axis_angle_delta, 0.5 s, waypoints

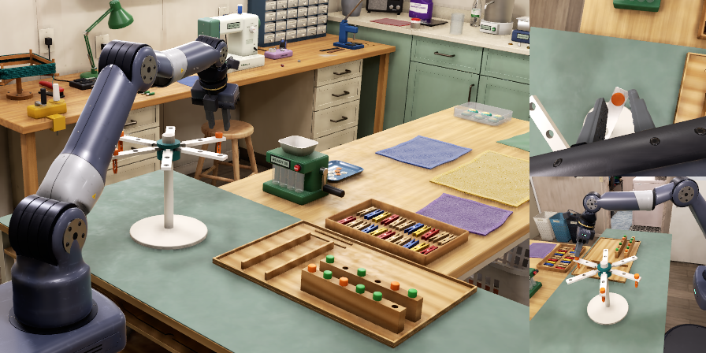R 717 214 277, 36 19 -91, 43 -90 -2, 30. Base. Camera -689 -1161 869, 71 61 -35, 66 -75 4

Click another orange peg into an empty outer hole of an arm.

position: -2.2 -14.9 1.0; rotation: -0.09 0.02 -1.00 12.5
base: 0.0 0.0 0.0
